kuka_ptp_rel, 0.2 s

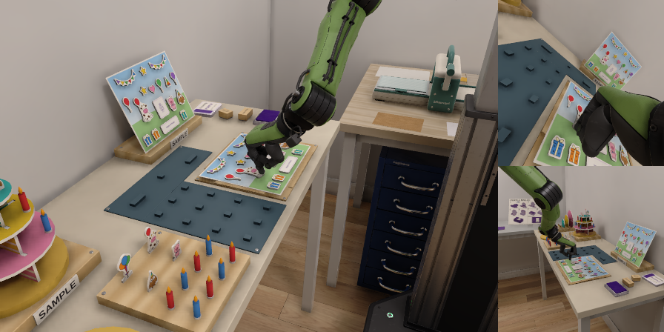R joints -34 42 90 -75 112, 152 -534 29, -15 -6 -99, -11 -99 8, 0, tips 21 44 80, 18 45 124, 6 43 75, -10 40 66. Torso joints 880. Base. Camera 917 -229 522, -79 -35 -51, -40 92 -1

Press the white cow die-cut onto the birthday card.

PTP_REL {A1 -0.39, A2 1.27, A3 -3.66, A4 3.42, A5 0.59}
SET_index({index_x 0.9, index_y -0.9, index_z 0.1})
